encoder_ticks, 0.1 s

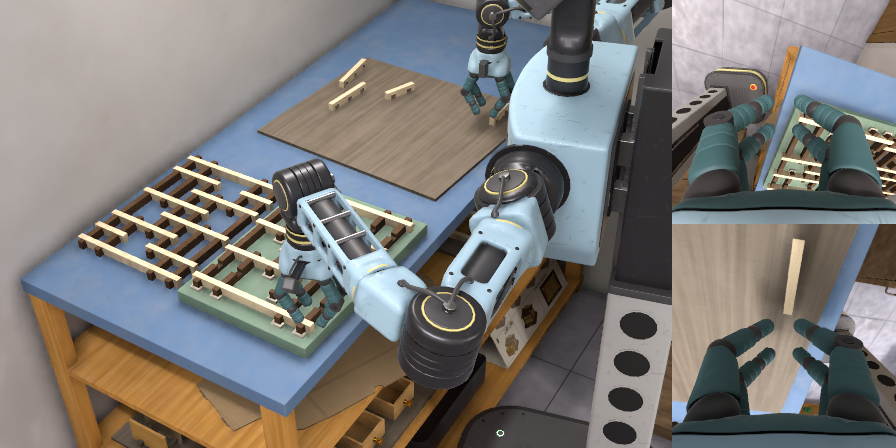R joints 69 118 -80 131 -88 76 17, 270 -450 866, 1 1 -100, -100 7 0, 19, tips 18 -18 131, 19 18 131, -19 18 131, -19 -18 131. L joints 72 91 -62 131 -83 97 45, 342 330 945, 1 -1 -100, 100 5 1, 20, tips 19 18 131, 19 -18 131, -19 -18 131, -19 18 131. Torso joints 626. Base. Camera -127 1309 1911, 32 -73 -60, -93 -36 -6
2830,3396,1134,3536,1047,2914,2241,19,18,-18,131,19,18,131,-19,18,131,-19,-18,131,2870,3078,1348,3544,1107,3154,2556,20,19,18,131,19,-18,131,-19,-18,131,-19,18,131,626,0,0,2048

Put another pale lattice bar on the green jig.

2826,3425,1105,3490,1045,2889,2243,19,18,-17,131,19,18,131,-19,17,131,-19,-18,131,2871,3078,1349,3544,1108,3156,2556,20,19,17,131,19,-18,131,-19,-18,131,-19,18,130,624,0,0,2048
